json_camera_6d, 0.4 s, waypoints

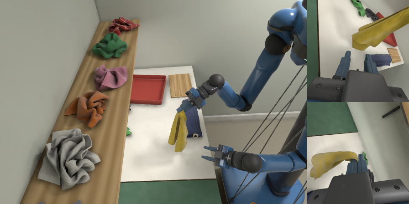R 131 44 1088, -77 64 9, -62 -70 -36, 5. L 252 243 1064, -63 -1 77, 28 -93 22, 35. Base. Camera 1855, -8 -73 -68
{"right": {"position": [0.131, 0.044, 1.088], "rotation": [0.163, 0.333, -0.929, -0.623, -0.695, -0.358], "gripper": 0.005}, "left": {"position": [0.252, 0.243, 1.064], "rotation": [-0.721, -0.357, -0.594, 0.283, -0.934, 0.218], "gripper": 0.035}, "base": [0.000, 0.000, 0.000]}

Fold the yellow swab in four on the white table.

{"right": {"position": [0.131, 0.044, 1.088], "rotation": [0.163, 0.333, -0.929, -0.623, -0.695, -0.359], "gripper": 0.000}, "left": {"position": [0.252, 0.243, 1.064], "rotation": [-0.721, -0.357, -0.593, 0.283, -0.934, 0.218], "gripper": 0.035}, "base": [0.000, 0.000, 0.000]}
